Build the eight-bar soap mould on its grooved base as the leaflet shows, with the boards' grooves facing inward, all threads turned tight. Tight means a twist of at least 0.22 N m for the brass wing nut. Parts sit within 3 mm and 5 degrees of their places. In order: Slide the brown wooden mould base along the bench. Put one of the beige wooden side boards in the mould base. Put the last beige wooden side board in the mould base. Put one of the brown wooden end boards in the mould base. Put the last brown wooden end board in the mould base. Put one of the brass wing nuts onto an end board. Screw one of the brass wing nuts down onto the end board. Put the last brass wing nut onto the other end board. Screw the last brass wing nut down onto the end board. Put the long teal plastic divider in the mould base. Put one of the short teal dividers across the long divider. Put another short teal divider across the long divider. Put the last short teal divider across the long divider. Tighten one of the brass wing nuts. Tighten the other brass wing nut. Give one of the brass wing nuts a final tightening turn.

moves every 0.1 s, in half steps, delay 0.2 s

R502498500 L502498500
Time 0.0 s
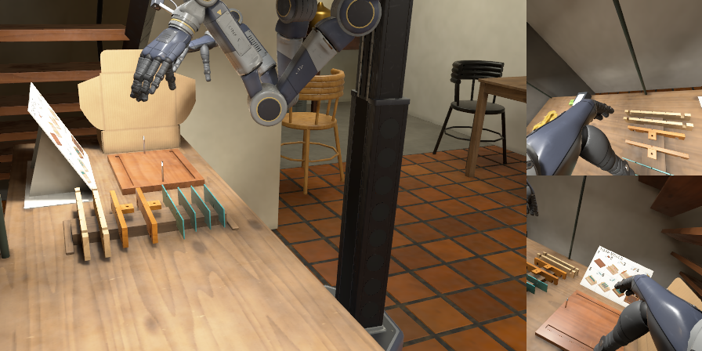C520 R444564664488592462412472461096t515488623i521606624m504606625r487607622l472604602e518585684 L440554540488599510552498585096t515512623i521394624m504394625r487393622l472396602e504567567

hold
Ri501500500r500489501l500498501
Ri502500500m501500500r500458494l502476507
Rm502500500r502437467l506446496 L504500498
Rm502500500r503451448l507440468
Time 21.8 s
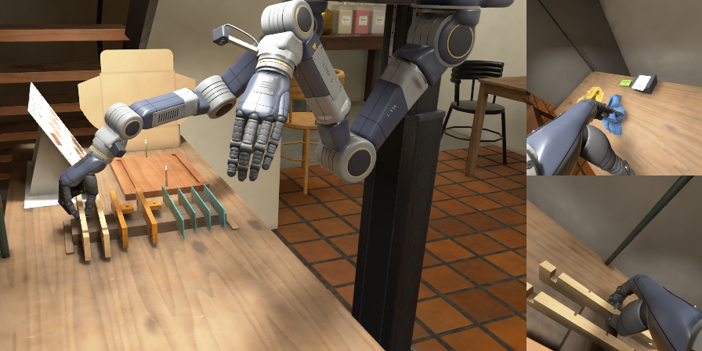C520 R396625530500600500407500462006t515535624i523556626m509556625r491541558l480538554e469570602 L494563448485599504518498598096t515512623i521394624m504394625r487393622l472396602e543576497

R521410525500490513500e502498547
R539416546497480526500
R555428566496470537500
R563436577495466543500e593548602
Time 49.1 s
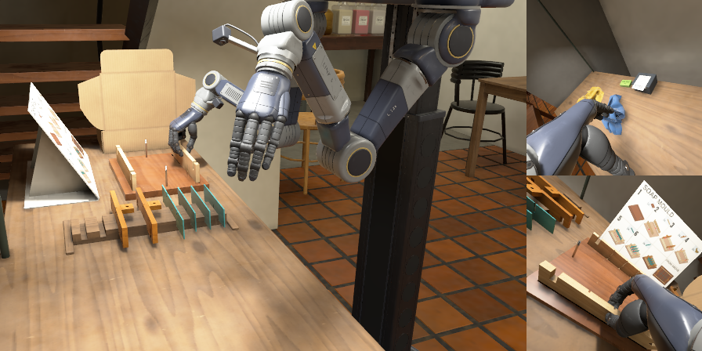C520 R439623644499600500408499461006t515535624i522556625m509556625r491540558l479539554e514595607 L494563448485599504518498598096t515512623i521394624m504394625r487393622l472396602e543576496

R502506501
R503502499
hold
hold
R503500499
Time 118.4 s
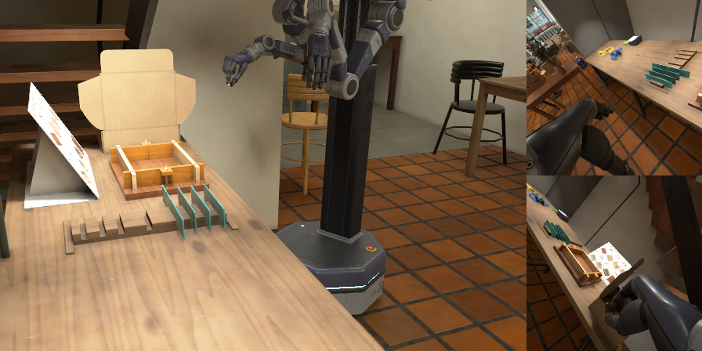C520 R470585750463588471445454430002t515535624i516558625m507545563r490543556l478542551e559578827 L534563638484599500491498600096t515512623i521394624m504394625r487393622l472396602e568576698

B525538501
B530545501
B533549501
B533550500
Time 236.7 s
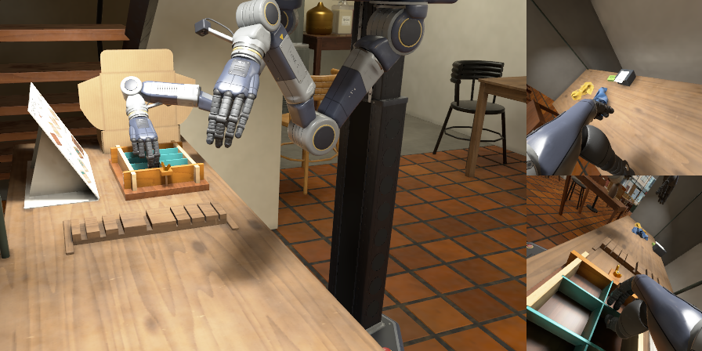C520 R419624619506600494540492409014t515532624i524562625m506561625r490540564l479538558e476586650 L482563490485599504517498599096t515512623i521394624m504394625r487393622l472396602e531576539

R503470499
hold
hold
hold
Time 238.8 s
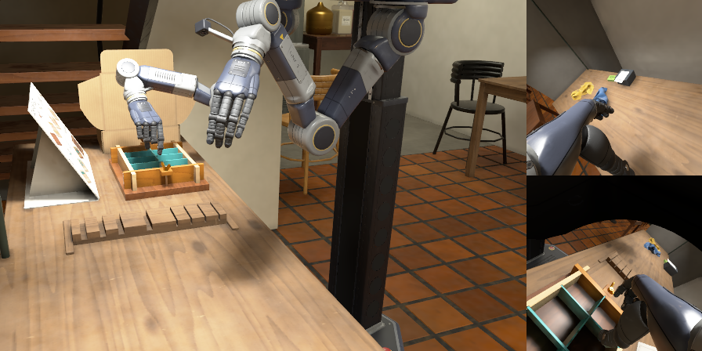C520 R422612615502600497564496423040t515509625i515585626m506544574r490540566l478539559e471582654 L482563490485599504517498599096t515512623i521394624m504394625r487393622l472396602e531576539

R523500474503446504500t500509500i500488500e464466512
R523500474501446503500t500509500i500488500e460464506
R523500474500448500500t500505500i499493500e460462499
R523500474501448498500t500504499i499496499e459460491
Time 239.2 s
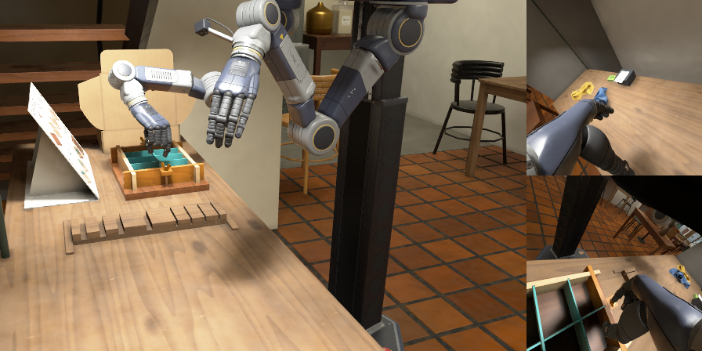C520 R427612609499600499589501454021t515522625i515571626m506544574r490540566l478539559e465576658 L482563490485599504517498599096t515512623i521394624m504394625r487393622l472396602e531576539

R521500475501452498500t500503499i500496499e462462486
R518500480501460498500i500499500e470468484
R515500485500470500500t500501500e476476485
R511498488500476500500i500501500e483482486
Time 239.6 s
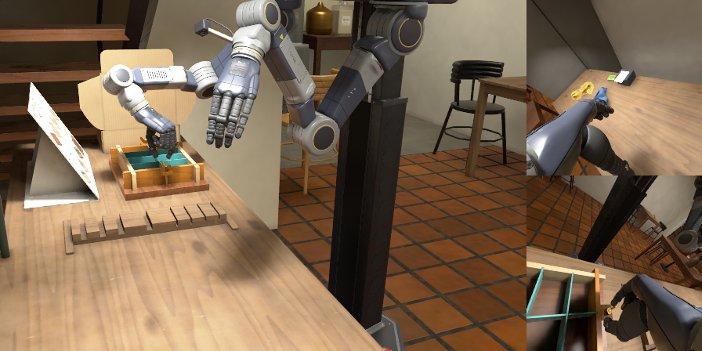C520 R431613604500600500600500490011t515528624i515564625m506544574r490540566l478539559e456568657 L482564490485599504517498599096t515512623i521394624m504394625r487393622l472396602e531576539

R508498493500484500500e488488489
hold
hold
R503498499
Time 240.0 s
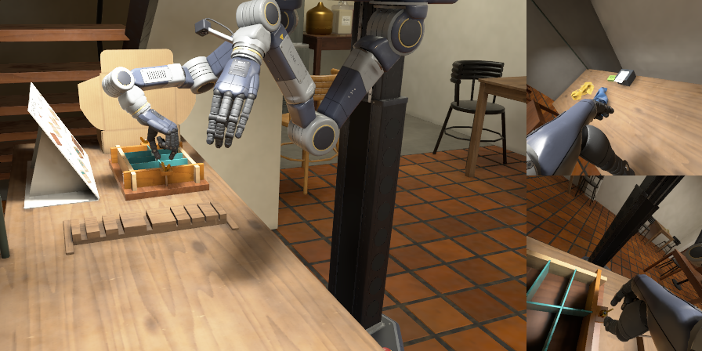C520 R432613602500600500600500506011t515528624i515565625m506544574r490540566l478539559e452564655 L482563490485599504517498599096t515512623i521394624m504394625r487393622l472396602e531576539

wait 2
R504512500500490500500t500502500i500498500e492490493
R504524500500482500500t500504499i500496499r500501499e486482492
R504526502500486500500t500502500i500498500r500501500e488484493
R502522501t500505499i500495499r500500499e493490496
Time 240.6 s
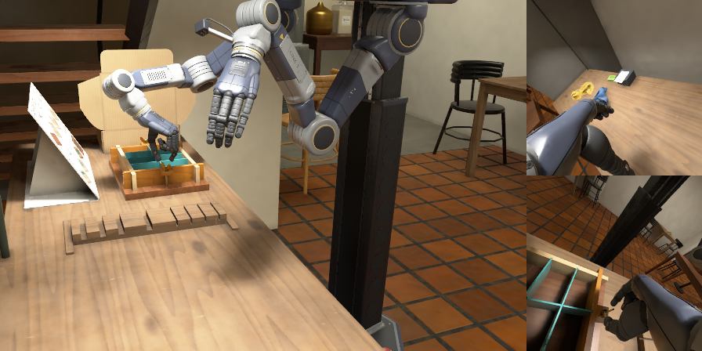C520 R433615602500600500599500511010t515529624i515564625m506544574r490540566l478539559e452563655 L482563490485599504517498599096t515512623i521394624m504394625r487393622l472396602e531576539

R502514501t500500501i500501501r499500500e495492497
R502506501t500504499i500495499m500500499e494492499
Rt500498501i500502501m500500501
Ri500502500m500500501
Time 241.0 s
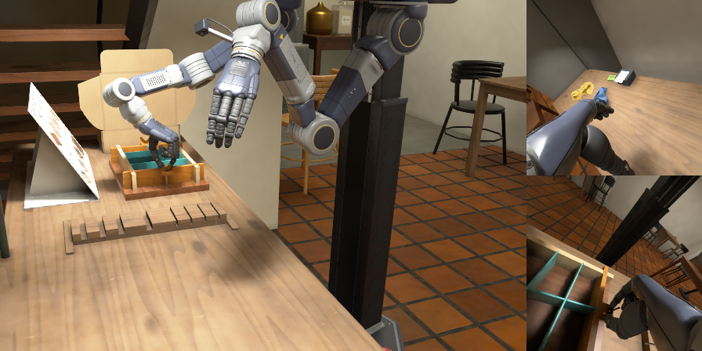C520 R433619602500600500599500515006t515532624i516561625m506544574r490540566l478539559e450561655 L482563490485599504517498599096t515512623i521394624m504394625r487393622l472396602e531576539

Ri500503500
hold
R504498500500506500500
R504498500500536500500e503496524
R502500501500570500500
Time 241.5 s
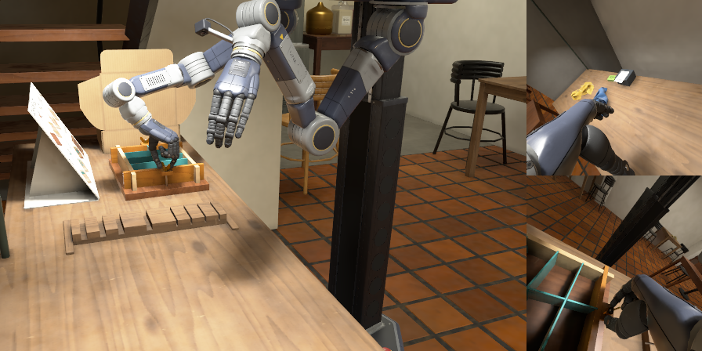C520 R433619602500600500599500514008t515531625i516563625m506544575r490540566l478539559e450560655 L482563490485599504517498599096t515512623i521394624m504394625r487393622l472396602e531576539

R501498503500586500500e535526558
R504498502500588500500
R504498502500588500500i499500500
R503498499500588500500
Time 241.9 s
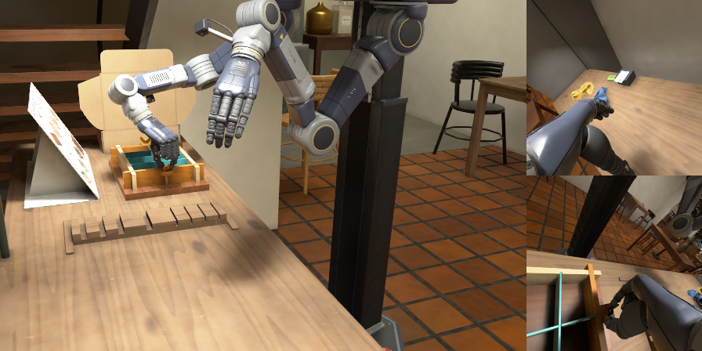C520 R433619602500600500593500464008t514530625i516563625m506544575r490540566l478539559e454563664 L482563490485599504517498599096t515512623i521394624m504394625r487393622l472396602e531576539

R503498499500588500500
R503498499500588500500
R504500502500588500500t502501499
R504500502500588500500
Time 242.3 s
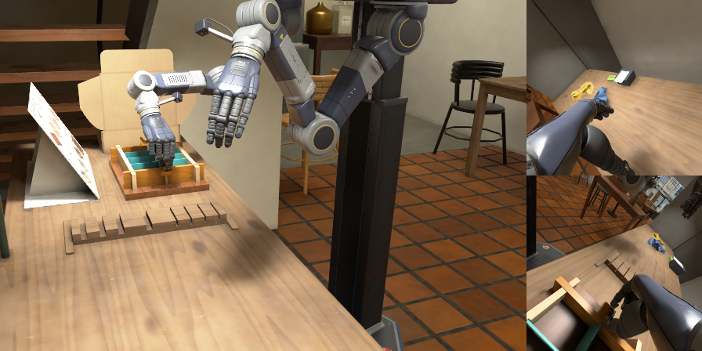C520 R433619602500600500550500414009t514530625i515563625m506544575r490540566l478539559e469573674 L482563490485599504517498599096t515512623i521394624m504394625r487393622l472396602e531576539

R503500499502588501500i500499500
R503500499502586501500
R504498500500586500500t501502500i500497500m500500499e598544451
R504498500500584500500t501507499i501493498m500500497r500500498l501500498
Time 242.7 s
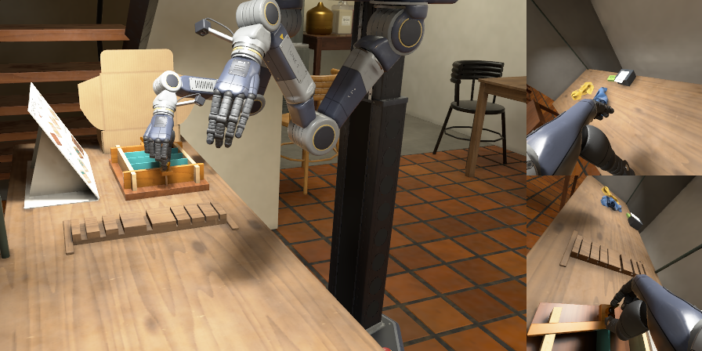C520 R433619602500600500486500401008t514530624i515563625m506544575r490540566l478539559e490585675 L482563490485599504517498599096t515512623i521394624m504394625r487393622l472396602e531576539

R503498499502570501500t502509498i502491497r500500497e571526441
R500498500502554501500t502507499i501493498m500500497l501500497e522502498
R502498501502544501500t502504499i500497499m500500497r500500497e488486548
R504500502500540500500t502502499i499500500m500500497r500500497l500500498e482484545
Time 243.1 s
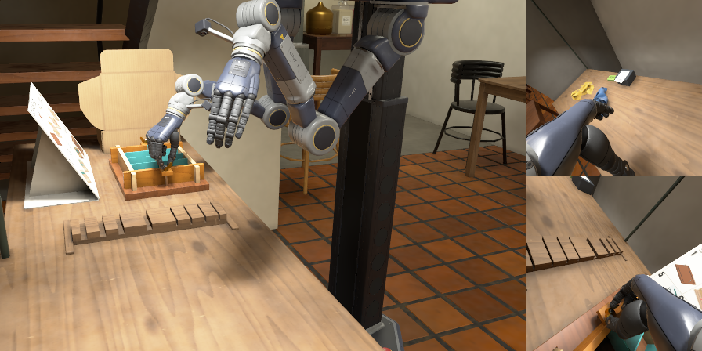C520 R433619602500600500434500425004t513533624i517559624m506544572r490540564l479539557e509593662 L482564490485599504517498599096t515512623i521394624m504394625r487393622l472396602e531576539

R504500502500526500500t502502500m500500497r500501498l500501498
Rt502500500i500501500m500500499l500501500
Ri500502500m500500501r500501501
Rt502500500r500500502l500500502
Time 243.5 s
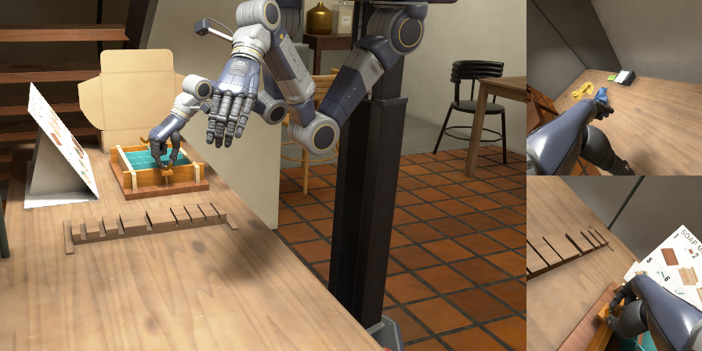C520 R433619602500600500419500442004t513533624i516560624m506544568r490540561l479540555e508591669 L482563490485599504517498599096t515512623i521394624m504394625r487393622l472396602e531576539

Ri499502501m500499502r500500502
Rt502502500i499499500
Rt502503500i500498500l501500500e494498506
R504500502t502502500m500500499r500500499l501500499
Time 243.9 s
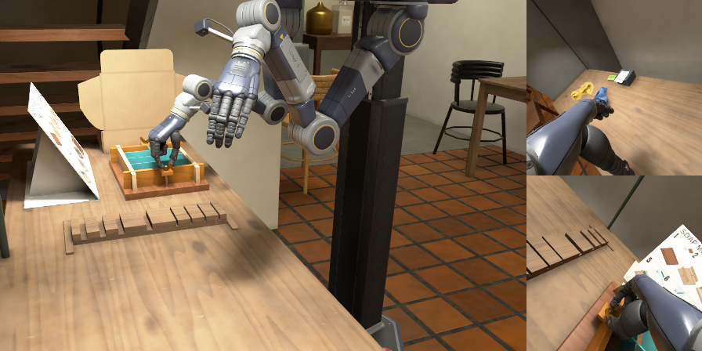C520 R433619602500600500419500442005t513533624i516561625m506543570r490541563l478540557e508591669 L482563490485599504517498599096t515512623i521394624m504394625r487393622l472396602e531576539

Rt502501500i500499500
Rt502500500i499500500
Rt502499500m500500501r500500501l500500501
hold
R502502501500520500500t502499500i500501500m500500502l500499501e496500500
R504502502501554498500r500500501l500499501e490502492
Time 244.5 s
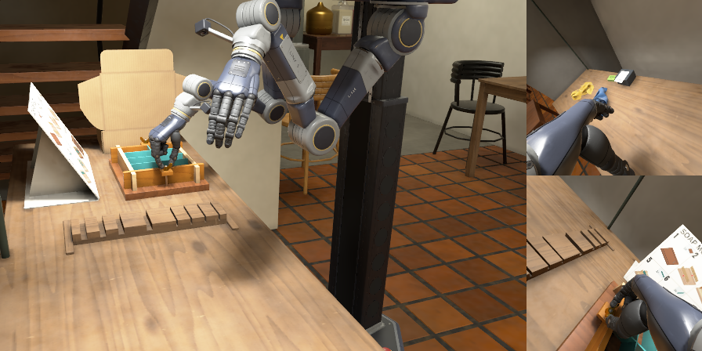C520 R433619602500600500419500442004t513533624i516561625m506543570r490541562l479540556e507590670 L482563490485599504517498599096t515512623i521394624m504394625r487393622l472396602e531576539

R504500502501576498500t502499500r500500501e484506480
R500500500500584500500m500500501r500500501l501500501e482512458
R500500500499578502500e498520433
R502498501499560502500t502503500i500498500
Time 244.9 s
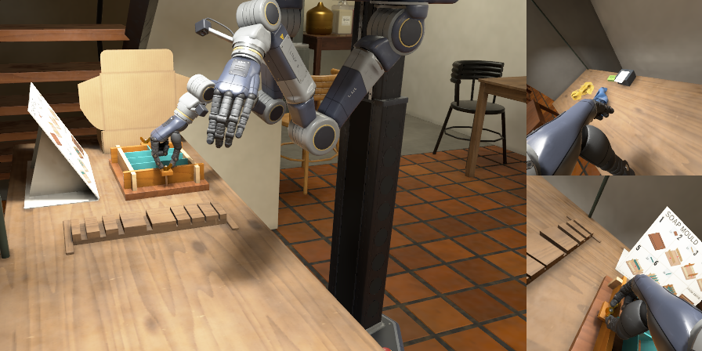C520 R433619602501600500404501472006t513532624i516563625m506543572r490541564l478539558e505591668 L482563490485599504517498599096t515512623i521394624m504394625r487393622l472396602e531576539

R504500502502546501500t503505499i500496499m500501498r500500498l500500499
R505502503503542499500t503506499m500500497r500500497l500500498
R503502504500550500500t503504499i500498499m500500497
R503500504500564500500t502501500i499498500l500501499
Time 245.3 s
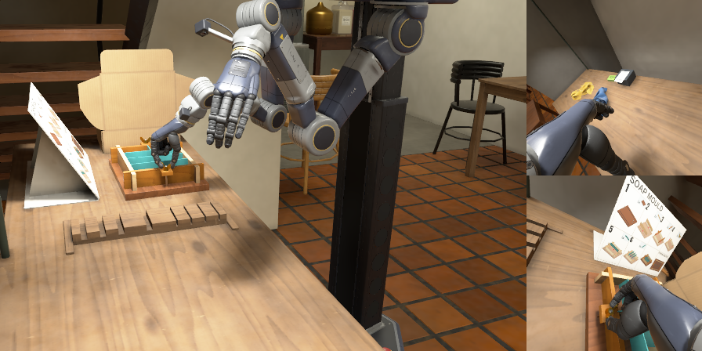C520 R433619602500600500402500519006t512531624i516561625m507543572r490541564l479539558e506594655 L482564490485599504517498599096t515512623i521394624m504394625r487393622l472396602e531576539

R503500504500566500500i499499500
R502500501500548500500m500500501r500500501
R504500502501530498500t503501500
R505498503501522498500i499500500m500500502l501499501
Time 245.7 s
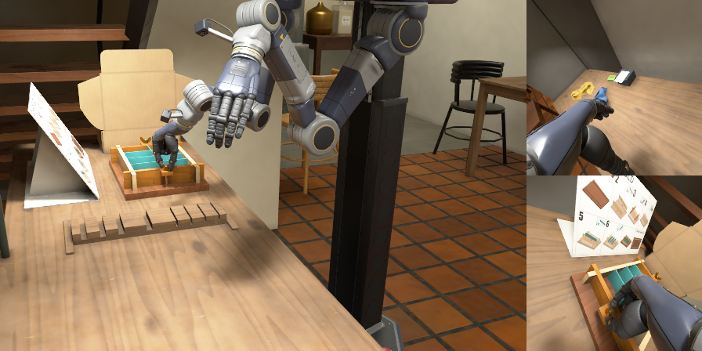C520 R433619602499600500419500559006t512531624i516561625m507543569r490541561l479540556e492592652 L482564490485599504517498599096t515512623i521394624m504394625r487393622l472396602e531576539

R504500502501522498500r500500501
R503498499498522499500t503501500i499500500l500499501e490498476
R502498501498522499500m500500501r500500501l500500501e519508460
R504498502498522499500t504501500r500500501e538512448
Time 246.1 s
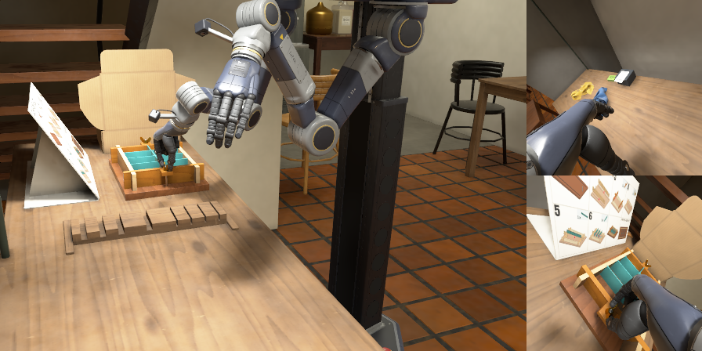C520 R433619602499600500432499574007t512531624i516562625m507543571r490540563l479539557e486591648 L482564490485599504517498599096t515512623i521394624m504394625r487393622l472396602e531576539

R505500503501518498500t505501500i499501500m500500501r500500501l500500501e534508455
Rm500500501
R505500503r500500501
hold
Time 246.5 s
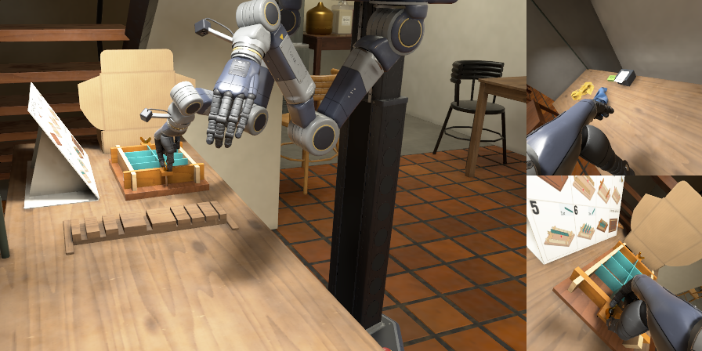C520 R433619602500600500444500583007t510531624i516562625m507543572r490540564l479539558e492593639 L482564490485599504517498599096t515512623i521394624m504394625r487393622l472396602e531576539

hold
R502498501500500500500m500500501
hold
hold
hold
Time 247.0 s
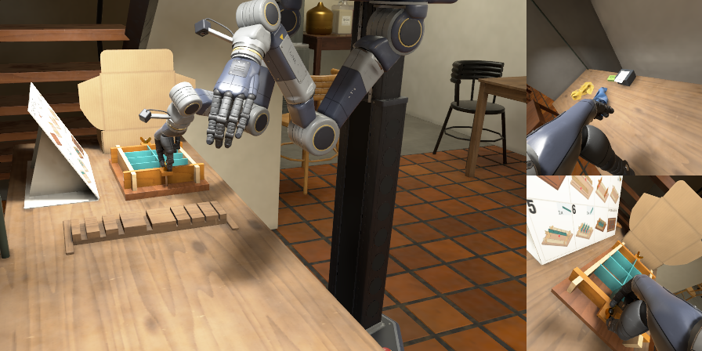C520 R433619602500600500445499584007t511530624i516562625m507543573r490540565l478539558e493593638 L482564490485599504517498599096t515512623i521394624m504394625r487393622l472396602e531576539

R502498501500500500500
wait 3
R504500502498472499500
R505500503498446499500t504500500l501500501
R505500503498436499500t503499500i499503500m500500501r500500501
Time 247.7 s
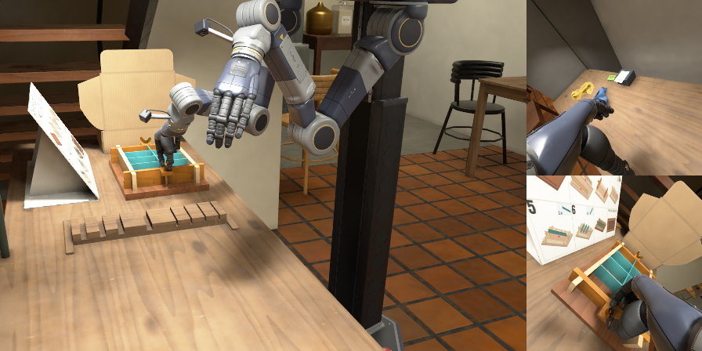C520 R433619602499600501443499582007t511530624i516561625m507543573r490540565l478539558e493593638 L482564490485599504517498599096t515512623i521394624m504394625r487393622l472396602e531576539

R504498502500438500500t501498500l500500501
R502488501500460500500i499503500
R501480498500484500500i499502500
R499476497499486502500
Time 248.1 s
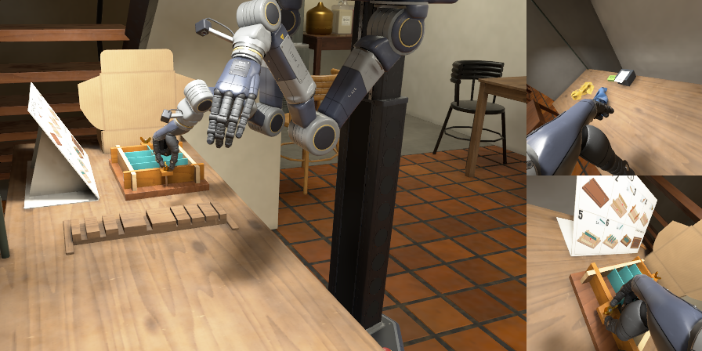C520 R434619602500600500414500551009t514529624i515564625m507543574r490540566l479539559e505595644 L482563490485599504517498599096t515512623i521394624m504394625r487393622l472396602e531576539

R501476498499472502500
R502484501500442500500
R502494501500414500500
R502498501500404500500
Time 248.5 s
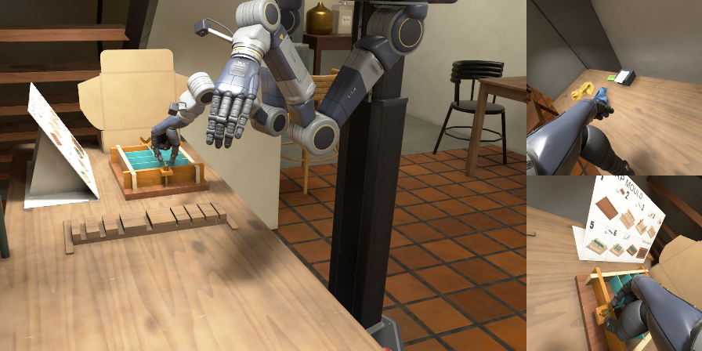C520 R433615602500600500406500534010t514529624i515565625m507543574r490540566l478539559e507595645 L482564490485599504517498599096t515512623i521394624m504394625r487393622l472396602e531576539

R502498501499404502500
R499498502497404501500
R499498502497404501500
R500498500497402501500
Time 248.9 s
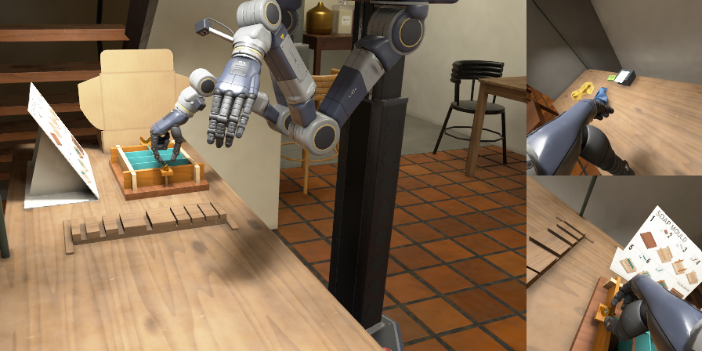C520 R434614602501600501406501465010t514529624i515565625m507543574r490540566l478539559e519595645 L482563490485599504517498599096t515512623i521394624m504394625r487393622l472396602e531576539

R502498501499400502500
R501498503499400502500
R501498503498400499500
R500498500499400497500e398482520
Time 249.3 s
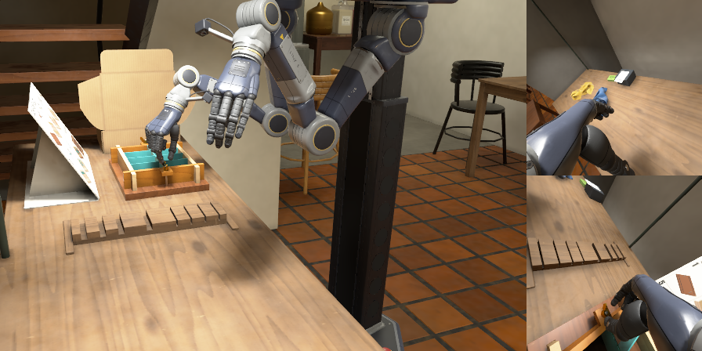C520 R433614602500600501455500411010t514529624i515565625m507543574r490540566l478539559e511595645 L482563490485599504517498599096t515512623i521394624m504394625r487393622l472396602e531576539

R500498500500400500500
R501498503500398500500
R504498502500398500500
R503498499500400500500e405452519
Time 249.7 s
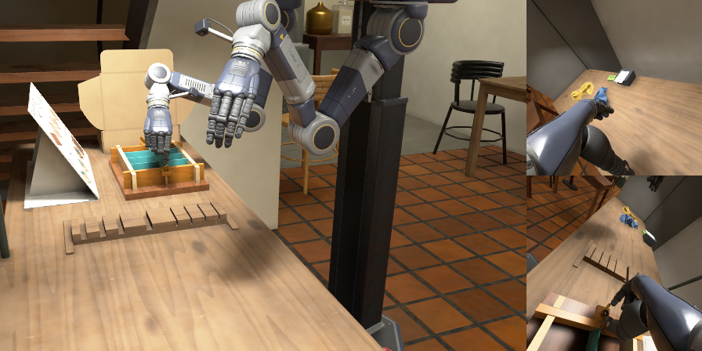C520 R433614602499600500529500404010t514529624i515565625m507543574r490540566l478539559e491592648 L482563490485599504517498599096t515512623i521394624m504394625r487393622l472396602e531576539

R501498498500404500500e404442530
R501506503501436498500e434454525
R503516504501476498500
R504520502500496500500e495494509
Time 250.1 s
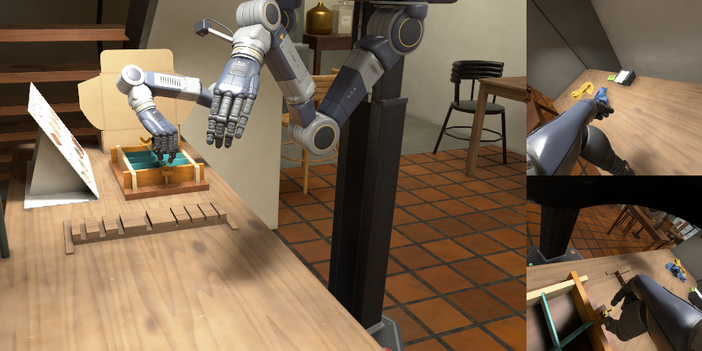C520 R433614602500600500585500448010t514529624i515565625m507543574r490540566l478539559e471582652 L482564490485599504517498599096t515512623i521394624m504394625r487393622l472396602e531576539

R504522500e497496510
R503516499e497496505
hold
hold
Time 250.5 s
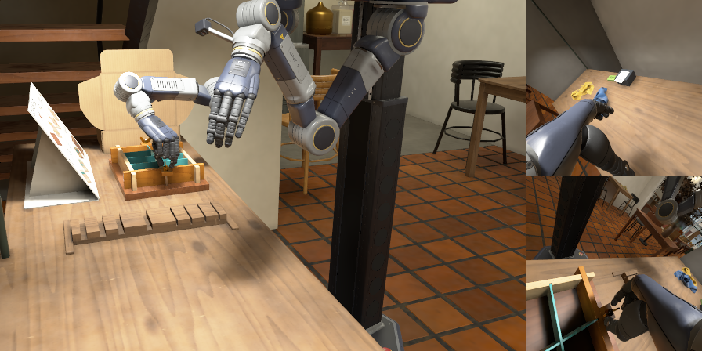C520 R433619602500600500588500452010t514529624i515565625m507543574r490540566l478539559e468579655 L482563490485599504517498599096t515512623i521394624m504394625r487393622l472396602e531576539

hold
hold
R502498501
hold
R500496500
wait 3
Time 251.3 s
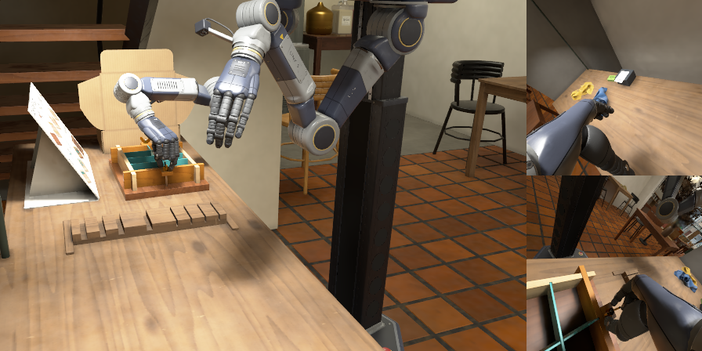C520 R433619602500600500588500452010t514529624i515565625m507543574r490540566l478539559e468579655 L482563490485599504517498599096t515512623i521394624m504394625r487393622l472396602e531576539

R503498499500536500500t500501500e518510521
R503498499500572500500t501505499i501495499m499500499r500500499l500500499
R504498502500586500500t500501500i500498500m499500500r500500501l501500500
R504498502499586502500t501505499i501495499r499500500
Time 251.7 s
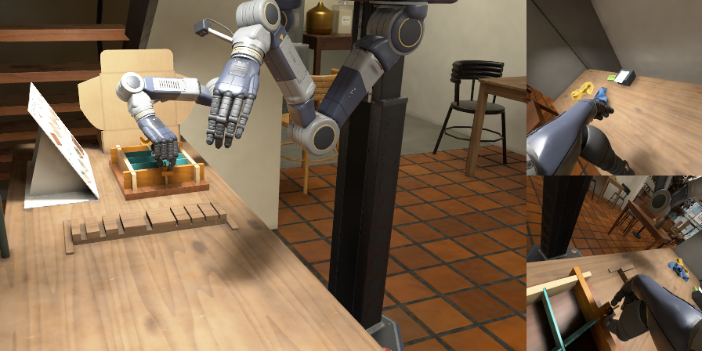C520 R433619602500600500577500436010t514529624i515565625m507543574r490540566l478539559e469580657 L481564490485599504517498599096t515512623i521394624m504394625r487393622l472396602e531576539

R503500499499586502500t503511497i501489497m500500497r500500497l500501498
R501500498500586500500t504517496i502484495r500500497l500500497
R500498500500586500500t505517495i502484494m500500497r500500497l501500497
R501498503500580500500i502486495m500500497r500500497l501501498
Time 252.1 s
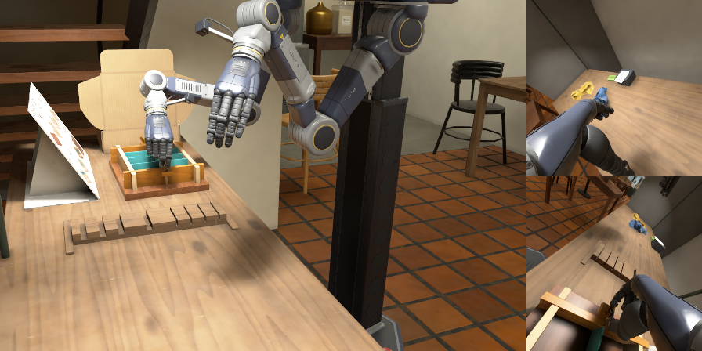C520 R433619602500600500523500403006t511532623i516562625m506543572r490540564l479540558e487589658 L482563490485599504517498599096t515512623i521394624m504394625r487393622l472396602e531576539

R501498503500550500500t506508498i501491497m500500497l501501498
R501496503502518501500t506506499i500493498m500500497r500500497l500500498
Rt507505499m500500497l500500498
R501498503t507503500i499495499m500500497r500501497l500500498
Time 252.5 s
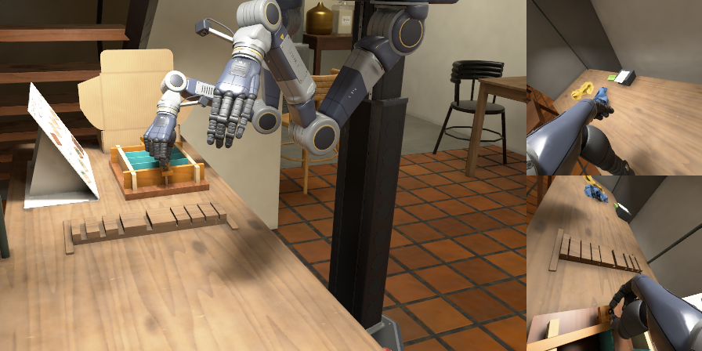C520 R433619602501600500477500403001t508536622i517560624m506543568r490540561l479540555e503594651 L482563490485599504517498599096t515512623i521394624m504394625r487393622l472396602e531576539

R501498503499504502500t507501500i499497499l500501498
R501498503499522502500t507500501i499498500m500501500r499502500l500501500
R501498503500542500500t507499501i499499500m500500502r500501502l500500502
R501498503500552500500t507499501m500500503r500500503l500499503
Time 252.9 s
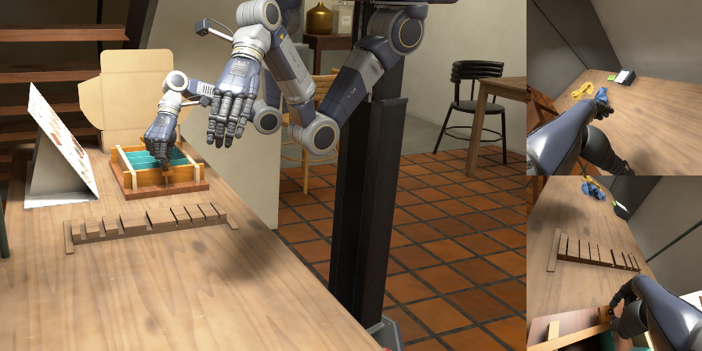C520 R433619602500600499473500404003t508534623i517561625m506544565r490541558l479541552e504595651 L482563490485599504517498599096t515512623i521394624m504394625r487393622l472396602e531576539

R501500503502550501500t507498501i499499500m500500504r500499503l501499503
R500498504502530501500i498500500r500499503
R500498504m500500503l500500502
Rr500500502
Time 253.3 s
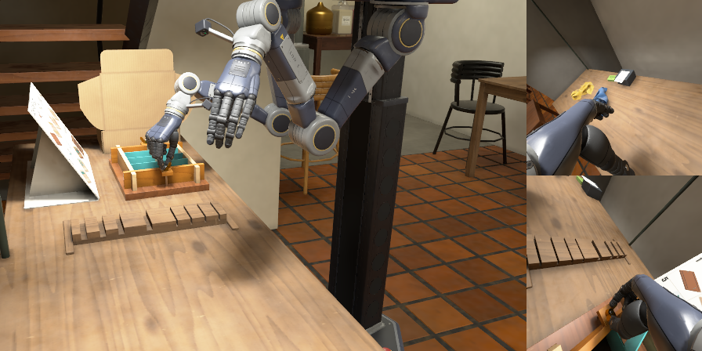C520 R433619601500600499442500418004t507534623i517562626m506544569r490541561l479540556e514595646 L482564490485599504517498599096t515512623i521394624m504394625r487393622l472396602e531576539

Rt508498501m500500502l500499502
R501498503500500500500
Rm500500501r500500501
Rm500500501
hold
R501500503502498501500i499501500
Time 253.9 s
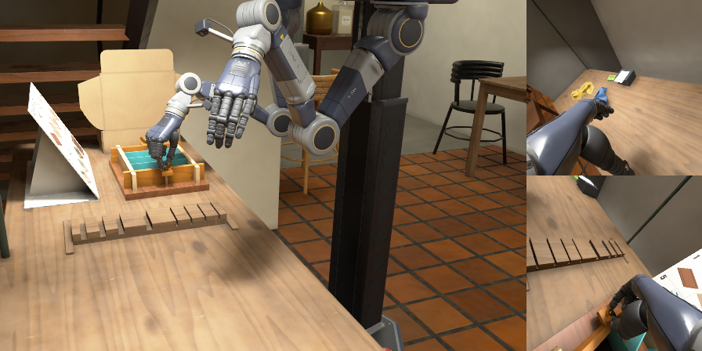C520 R433619601500600499441499419005t507533623i517561625m506544572r490541564l479539558e514595646 L482564490485599504517498599096t515512623i521394624m504394625r487393622l472396602e531576539

R500500504502476501500t508498501
R502500505502446501500t508497501i498503500m500500501r500500501l500500501
R500500504502428501500t507496501i499503500r500500502
R501500503500424500500t505496501i499503500m500500501
R502498501498446499500
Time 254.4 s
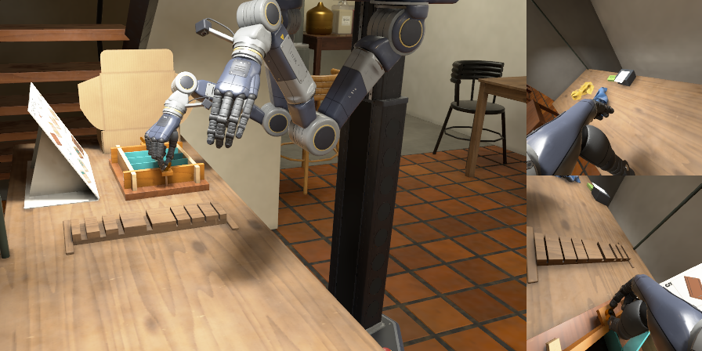C520 R433619602500600500458500409006t510532624i516562625m506544573r490541565l479539559e509595648 L482563490485599504517498599096t515512623i521394624m504394625r487393622l472396602e531576539

Ri499502500
R504498497500494500500i499500500
hold
hold
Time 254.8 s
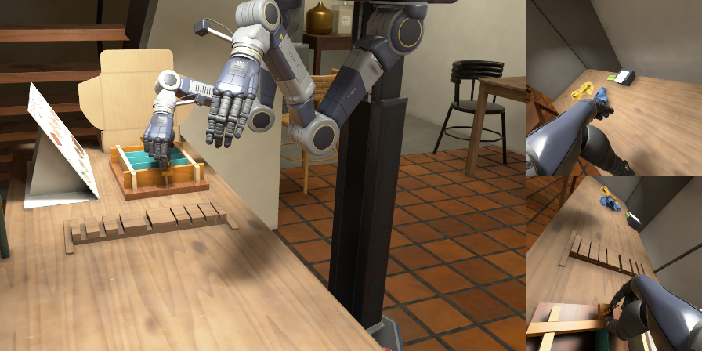C520 R432619602500600500494500400011t515528624i515565625m506544574r490541566l478539559e498593653 L481564490485599504517498599096t515512623i521394624m504394625r487393622l472396602e531576539

hold
R502500501
hold
R504500500
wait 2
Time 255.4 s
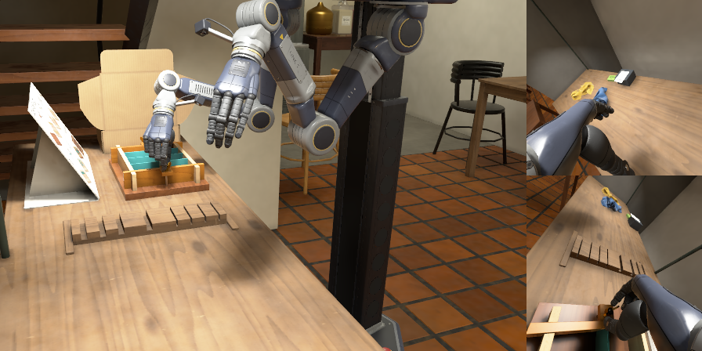C520 R433619602500600500495500400011t515528625i515565625m506544574r490541566l478539559e498593653 L482563490485599504517498599096t515512623i521394624m504394625r487393622l472396602e531576539

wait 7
R502478501
R500456504
R493444521497506510500
R485446544496514520500
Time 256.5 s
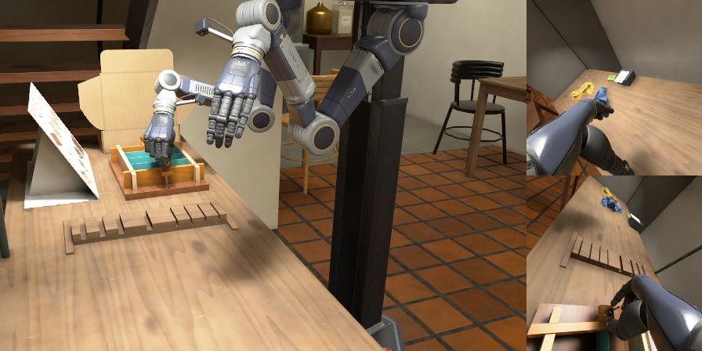C520 R433618602500600500495500400011t515528625i515565625m506544574r490541566l478539559e498593653 L482563490485599504517498599096t515512623i521394624m504394625r487393622l472396602e531576539

R479466568493520530500
R472488585491524538500
R466500595490528540500
R462502600491530534500
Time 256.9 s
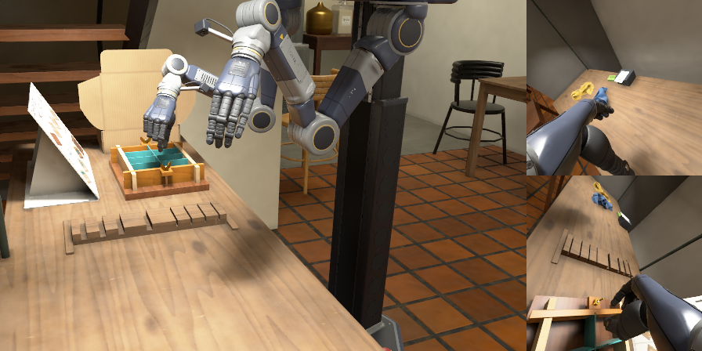C520 R429607611486599497486495401011t515528625i515565625m506544574r490541566l478539559e502594652 L482563490485599504517498599096t515512623i521394624m504394625r487393622l472396602e531576539

R459502601494530519500
R457502600494530506500
R454500600494530490500
R454498600496530475500
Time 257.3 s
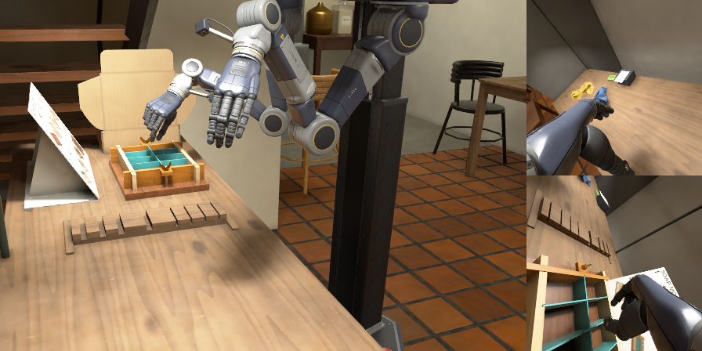C520 R420607632462593496467483407011t515528625i515565625m506544574r490541566l478539559e512595646 L482563490485599504517498599096t515512623i521394624m504394625r487393622l472396602e531576539

R454496598497530464500
R455498591499528461500
R461500576500524463500
R471504557497518471500
